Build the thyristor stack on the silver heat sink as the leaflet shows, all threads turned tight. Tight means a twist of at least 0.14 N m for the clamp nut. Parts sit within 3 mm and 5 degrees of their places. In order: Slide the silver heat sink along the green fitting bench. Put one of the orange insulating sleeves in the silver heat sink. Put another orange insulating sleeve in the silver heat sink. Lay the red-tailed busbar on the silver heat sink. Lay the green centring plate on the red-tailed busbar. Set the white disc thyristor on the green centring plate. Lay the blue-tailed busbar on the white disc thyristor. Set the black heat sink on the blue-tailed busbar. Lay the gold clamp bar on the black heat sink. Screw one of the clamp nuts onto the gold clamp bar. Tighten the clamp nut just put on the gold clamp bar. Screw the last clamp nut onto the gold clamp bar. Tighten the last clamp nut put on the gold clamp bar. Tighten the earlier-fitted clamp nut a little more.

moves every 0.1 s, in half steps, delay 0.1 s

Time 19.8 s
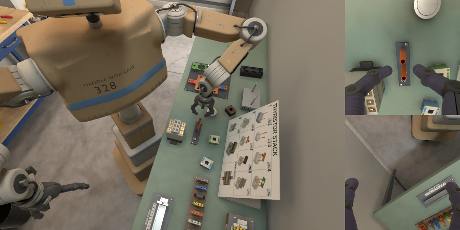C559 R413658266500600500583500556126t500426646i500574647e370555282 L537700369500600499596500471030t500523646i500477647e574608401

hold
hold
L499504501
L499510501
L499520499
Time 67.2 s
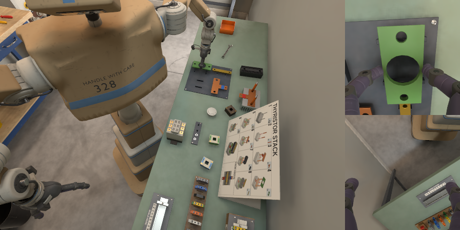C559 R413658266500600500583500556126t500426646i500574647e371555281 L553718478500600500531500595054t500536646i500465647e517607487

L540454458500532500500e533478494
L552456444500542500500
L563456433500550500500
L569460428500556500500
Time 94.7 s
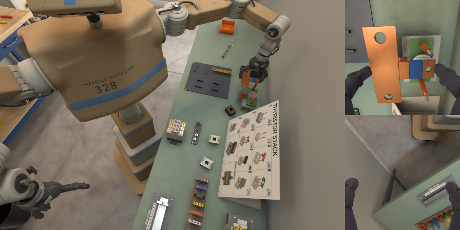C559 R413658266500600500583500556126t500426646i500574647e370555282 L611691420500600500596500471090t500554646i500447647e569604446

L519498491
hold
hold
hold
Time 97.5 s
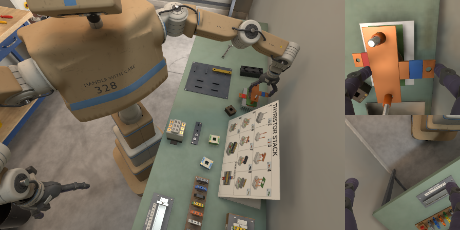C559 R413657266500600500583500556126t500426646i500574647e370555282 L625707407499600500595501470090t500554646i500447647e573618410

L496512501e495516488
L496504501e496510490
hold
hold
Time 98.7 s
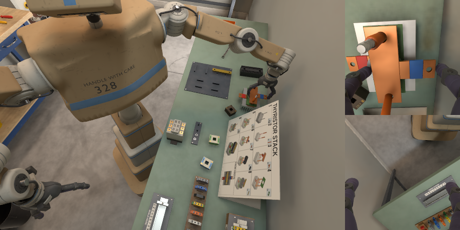C559 R413658266500600500583500556126t500426646i500574647e370555282 L625710407499600500595501470102t500561646i500442647e573620408

Li500496500
Lt500499500i500501500
hold
L494492500
L494486500
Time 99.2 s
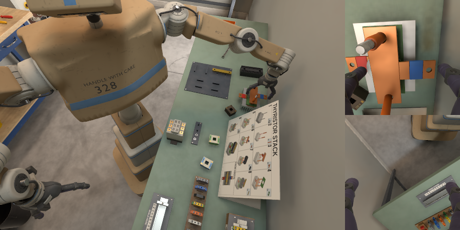C559 R413658266500600500583500556126t500426646i500574647e370555282 L626710407499600500595501470107t500562646i500438647e573620408

L494476500
L493464501
L493452501t500489500i500512500
L493440504e513450537
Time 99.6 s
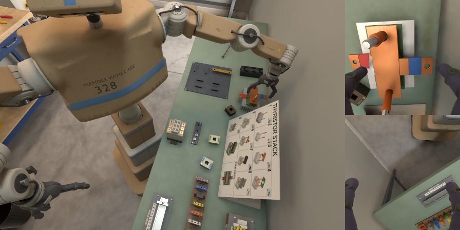C559 R413658266500600500583500556126t500426646i500574647e370555282 L626705407500600500595500470105t500561646i500439647e574615411

L490436510500496500500t500491500i500512500
L485436519500488500500t500495500i500505500
L478444532500476500500t500498500i500501500
L470456547500466500500t500503500i500507500
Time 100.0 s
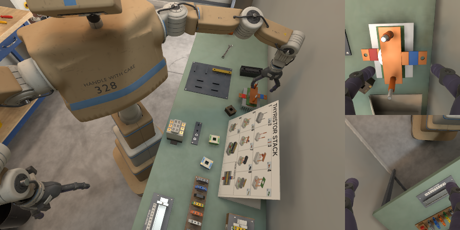C559 R413658266500600500583500556126t500426646i500574647e370555282 L625695409500600500596500474082t500550646i500452647e575607421

L464472564500454500500t500501500i500501500
L457488578499444501500i500503500
L451500589499436501500t500496500i500498500
L447508598500428500500
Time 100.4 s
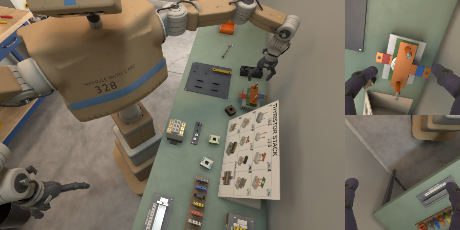C559 R413658266500600500583500556126t500426646i500574647e370555282 L617689423500600499599500510079t500551646i500455647e569603445

L445514600500426500500
L447518598499428501500
L448522600499428501500
L450526599500428500500
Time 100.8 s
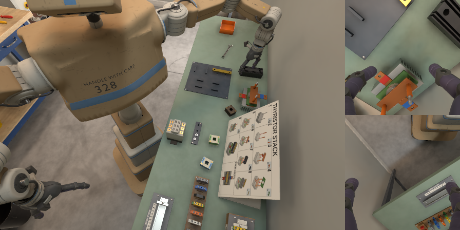C559 R413658266500600500583500556126t500426646i500574647e370555282 L607693444500600499581500559078t500548646i500453647e559601462

L450528596500430500500e456500549
L448530597500428500500e452508545
L450530596500430500500e455514539
L450530599500430500500
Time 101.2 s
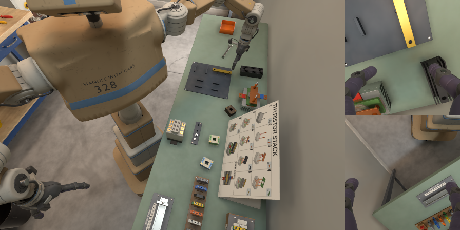C559 R413658266500600500583500556126t500426646i500574647e370555282 L598699461501600499547500588078t500548646i500453647e552602470

L451528594500432500500
L454526589500436500500
L460520575501446499500
L468516560501456499500
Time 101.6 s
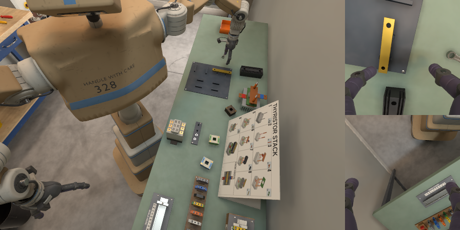C559 R413658266500600500583500556126t500426646i500574647e370555282 L589706481500600499500501600078t500548646i500453647e543605476

L476512544500468500500e481522506
L483506529500478500500
L489502518500488500500
hold
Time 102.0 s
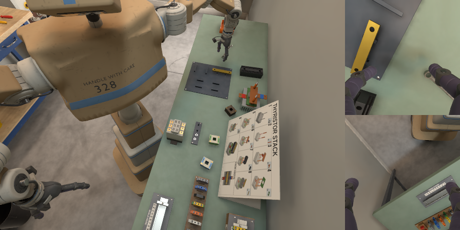C559 R413658266500600500583500556126t500426646i500574647e370555282 L584709491501600500473501596078t500548646i500453647e539609478

hold
hold
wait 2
L499498499
hold
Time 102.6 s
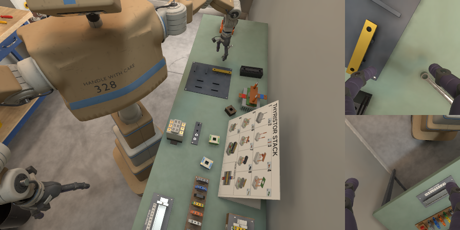C559 R413658266500600500583500556126t500426646i500574647e370555282 L583709492500600500473500596078t500548646i500453647e539609478

hold
hold
B498501497
B493505490
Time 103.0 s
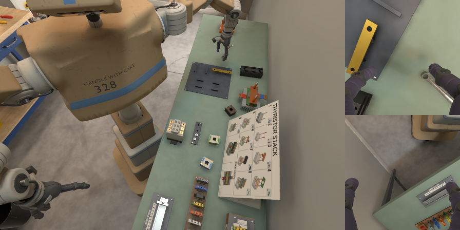C559 R413658266500600500583500556126t500426646i500574647e370555282 L584709491500600500473500596078t500548646i500453647e540609478

L497496503 B485511478
B477518466
B470524456
B465528448
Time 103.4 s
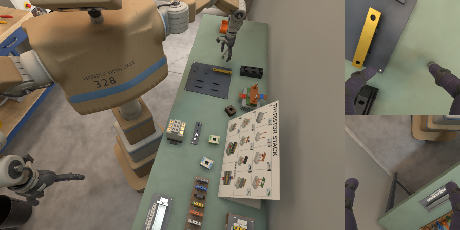C559 R403658280500600500587500549126t500426646i500574647e362555300 L593709489501600500482500598078t500548646i500453647e549609480

B461531441
B457534436
B457535436
B457535436
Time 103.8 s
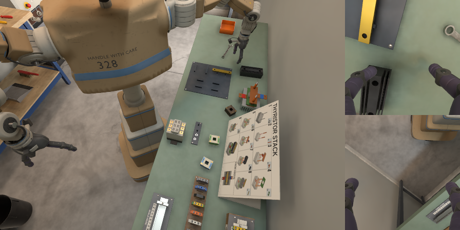C559 R389658310500600500595500532126t500426646i500574647e352555337 L613709483500600500499500600078t500548646i500453647e567609481

B459534438
B462531444
B466527449
B472522458
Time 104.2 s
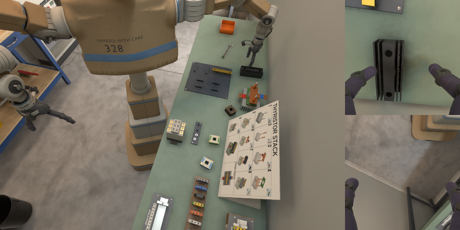C559 R381657340500600500599500516126t500426646i500574647e348555372 L630709474500600499516501599078t500548646i500453647e584609479

B480516470
B487510481
hold
hold
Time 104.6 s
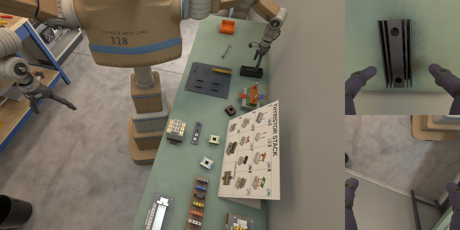C559 R379657352500600500599500510126t500426646i500574647e348555386 L636709469500600499522501598078t500548646i500453647e591609478

hold
hold
hold
hold
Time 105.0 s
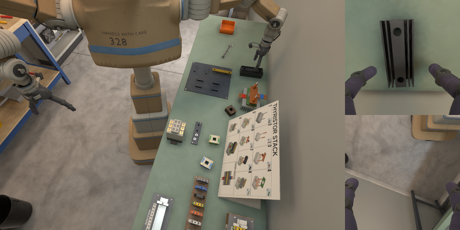C559 R378658351500600500599500510126t500426646i500574647e348555386 L636709469500600500522500598078t500548646i500453647e591609478

hold
hold
L496502498
L496508498
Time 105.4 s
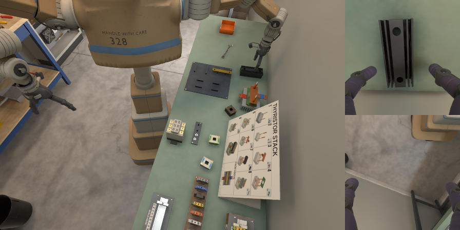C559 R379658351500600500599500510126t500426646i500574647e348555385 L636709469500600500522500598078t500548646i500453647e591609478

L494518497
L493526495
L495532494
L494534497
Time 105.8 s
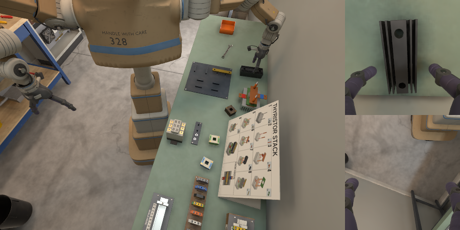C559 R379658351500600500599500510126t500426646i500574647e348555385 L635715468500600500522500598078t500548646i500453647e591613476

L496530498
L496524501
L499514501e499522493
L497506503e497518497
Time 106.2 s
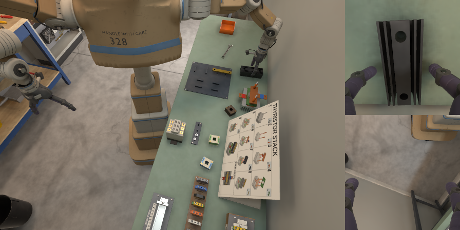C559 R379658351500600500599500510126t500426646i500574647e348555386 L635721467500600500522500598078t500548646i500453647e591617474

Le500510500
L497498503
hold
Lt500497500i500505500
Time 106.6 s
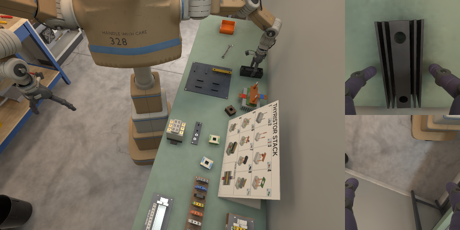C559 R379658351500600500599500510126t500426646i500574647e348555386 L635721467500600500522500598078t500548646i500453647e591618474

hold
Lt500497500i500505500
Lt500497500i500505500
Li500505500
Lt500496500i500505500
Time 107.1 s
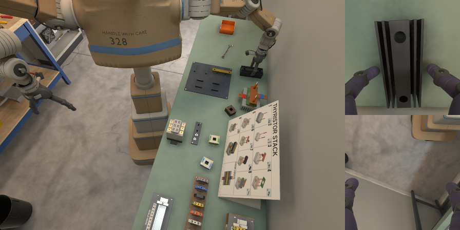C559 R379658351500600500599500510126t500426646i500574647e348555385 L635721467500600500522500598068t500544646i500459647e591618474

Lt500496500i500505500
Lt500495500i500505500
Lt500495500i500505500
Lt500495500i500499500
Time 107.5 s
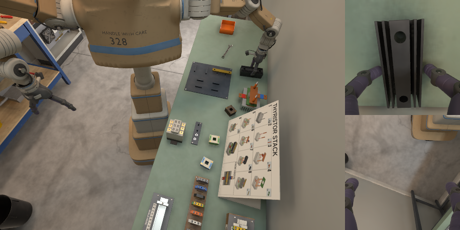C559 R379658351500600500599500510126t500426646i500574647e348555385 L635721467500600500522500598058t500539646i500464647e591618474

Lt500495500i500499500
Lt500499500i500502500
Lt500493499i500514498
Lt500487497i500524495
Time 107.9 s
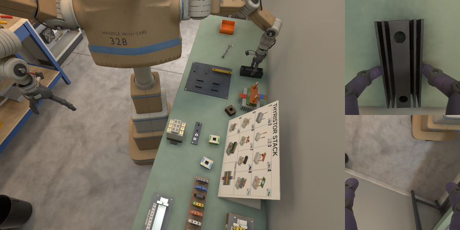C559 R379658351500600500599500510126t500426646i500574647e348555385 L635721467500600499522500598054t500535646i500465647e591618474

Lt500482495i500529492
hold
Lt500481495i500529492
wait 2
L497494500
L497490500
L497482500500502500500
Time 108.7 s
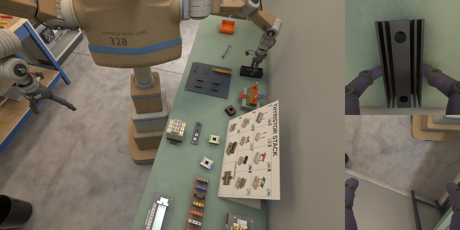C559 R379658351500600500599500510126t500426646i500574647e348555386 L634721467500600499522501598052t500534646i500466647e591618474

L494472497500504500500
L489460488500512500500
L484446480500520500500
L477436469500532500500
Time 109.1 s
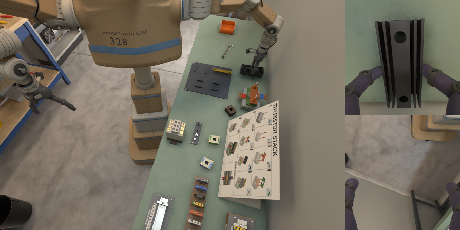C559 R379658351500600500599500510126t500426646i500574647e348555386 L633715465500600500530500595052t500534646i500466647e590613478

L472432461500540500500
L468428451500550500500
Re500500500 L462424445500556500500e497462508
L460422439500562503500e500462503
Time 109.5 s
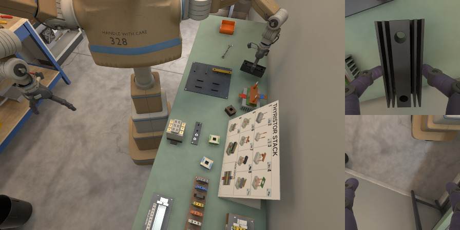C559 R379658351500600500599500510126t500426646i500574647e348555386 L627701455501600501560499580052t500534646i500466647e589603482

Re500500500 L460424439499564501500e505454493
L457432436499566501500e509444481
L456442435500566503500e512452475
L455454430500568503500e515462467
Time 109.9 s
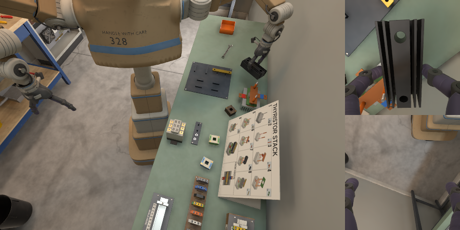C559 R379657351500600500599500510126t500426646i500574647e348555385 L618687441500600501590500543052t500534646i500466647e590593479

L453466432499570501500e516476464
L453478432499568501500e517486465
L457486436499564501500e520498457
L465492448500554500500e517494460
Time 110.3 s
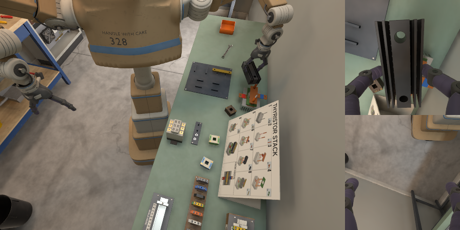C559 R379658351500600500599500510126t500426646i500574647e348555386 L609683427500600501600500496052t500534646i500466647e594590471

L472494461500544500500e514496465
L477496472499530501500e509500475
L487494483497518500500
L492494494
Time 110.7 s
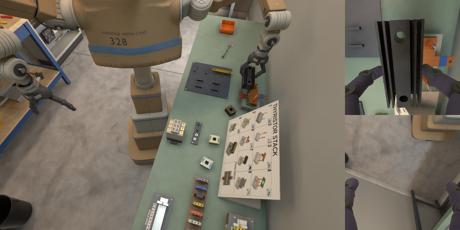C559 R379658351500600500599500510126t500426646i500574647e348555386 L605684420500600501596500472052t500534646i500466647e596589466

hold
hold
L501494499
L507494493500500500500
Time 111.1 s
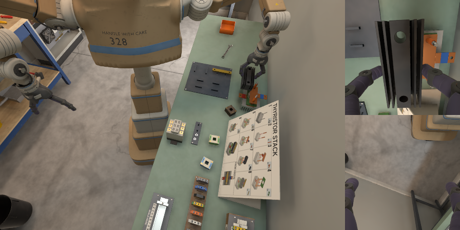C559 R379658351500600500599500510126t500426646i500574647e348555386 L605684419500600500596500471052t500534646i500466647e596589466

L517496487
L525496480
L534496474
L538496470
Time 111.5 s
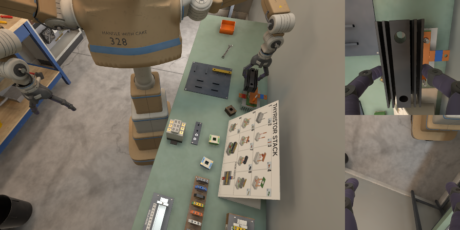C559 R379658351500600500599500510126t500426646i500574647e348555386 L611684415500600501596500471052t500534646i500466647e598591461

L536496472500502500500
L532498476
L525500483499500499500
L516502488
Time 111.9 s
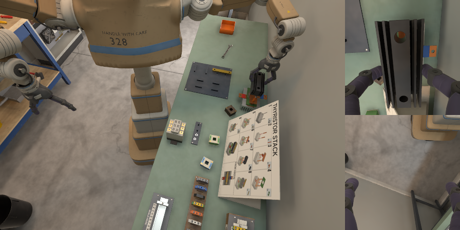C559 R379658351500600500599500510126t500426646i500574647e348555386 L617685410499600501595501470052t500534646i500466647e599594456

L506504495
L500506500
L497508503
L497510503
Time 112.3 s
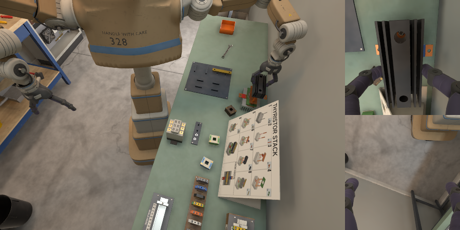C559 R379658351500600500599500510126t500426646i500574647e348555386 L619688409500600500596501470052t500534646i500466647e600596453

L499512501
L497516503
L497520503
L497522503
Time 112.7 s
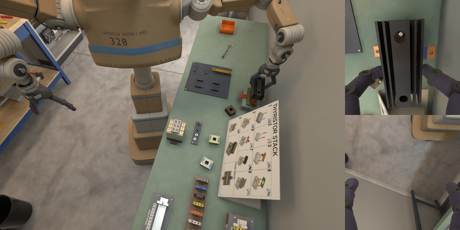C559 R379658351500600500599500510126t500426646i500574647e348555386 L619693409500600500596500470052t500534646i500466647e600597452

L497526503
L497528503
L497524503
L499518501
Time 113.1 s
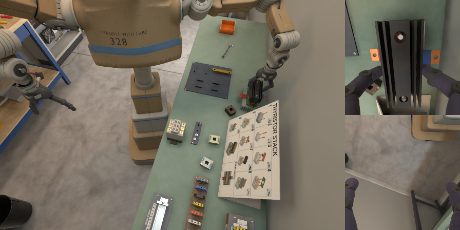C559 R379658351500600500599500510126t500426646i500574647e348555386 L619699409500600500596501470052t500534646i500466647e601598450

L499508501
L497502503
hold
hold
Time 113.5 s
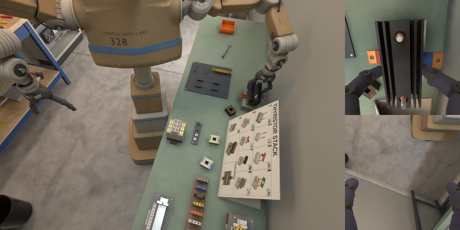C559 R379658351500600500599500510126t500426646i500574647e348555386 L619702409500600500596500470052t500534646i500466647e601599449

hold
L499498501t500483496i500523494
Lt500490500i500520497
Lt500508504i500499503
Lt500528503i500480503
Lt500536499i500462499
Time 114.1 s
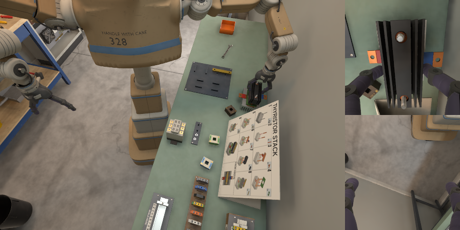C559 R378658351500600500599500510126t500426646i500574647e348555386 L619702409500600500596500470057t500539649i500465649e601600449

hold
Lt500514497i500478496
Li500491498
Lt500503499
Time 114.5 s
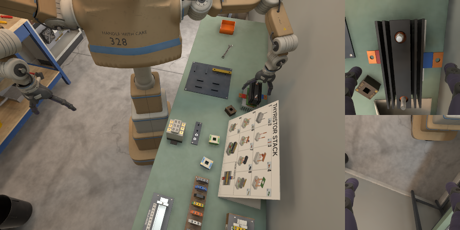C559 R379658351500600500599500510126t500426646i500574647e348555386 L619702409500600500596500470126t500573647i500427647e601600448

L497496503t500503499
Lt500502499
L497492503t500500499
L499486501t500499500
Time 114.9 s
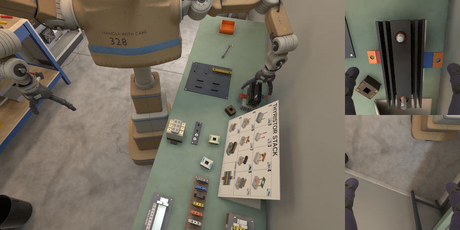C559 R379658351500600500599500510126t500426646i500574647e348555386 L619702409500600500596500470126t500575646i500426647e601599449

L499476501
L497468503t500495501i500506500
L496460504t500487500i500512500
L494456505500498500500t500488500i500511500
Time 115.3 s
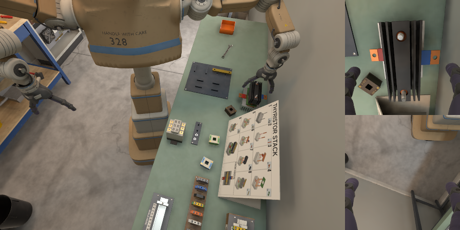C559 R379658351500600500599500510126t500426646i500574647e348555386 L619696409500600500596500470120t500569647i500432647e601597451

L491458514500492500500t500491499i500511499
L488462519500486500500t500494500i500511500
L483470526500480500500t500495500i500511500
L477480535500476500500t500494500i500512500e492490535
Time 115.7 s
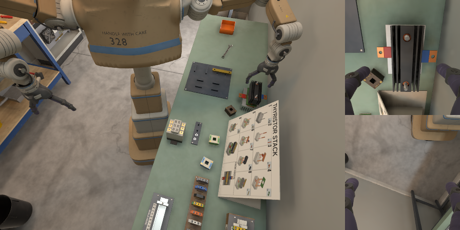C559 R379658351500600500599500510126t500426646i500574647e348555386 L618689411500600500597500477097t500559646i500445647e600594455

L474490543500470500500t500494500i500511498e489490538
L473498547499466501500t500493500i500512493
L471502551501464501500t500492500i500512487
L468502551500462500500t500492498i500512486
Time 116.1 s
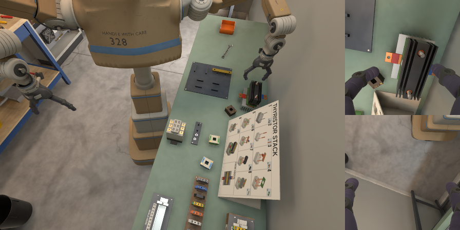C559 R379658351500600500599500510126t500426646i500574647e348555386 L613688420500600500600500499074t500551646i500460643e597591463

L470506550500464500500t500492495i500511490
L468508548499464501500t500492492i500504496
L470512547499464501500t500490489i500503499
L471514548500464500500t500488489i500502500
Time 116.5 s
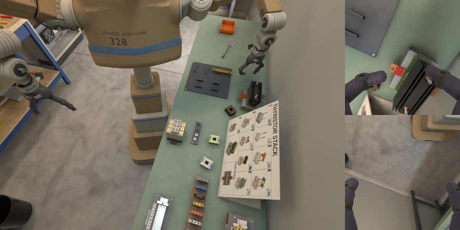C559 R379658351500600500599500510126t500426646i500574647e348555386 L606691431500600500596500529050t500538638i500471631e593587472

L473516547500468500500t500490492
L471520546500468500500t500497500i500503499
L471522546500468500500t500501504i500509497e485506528
L473522547500466500500t500503501i500500499
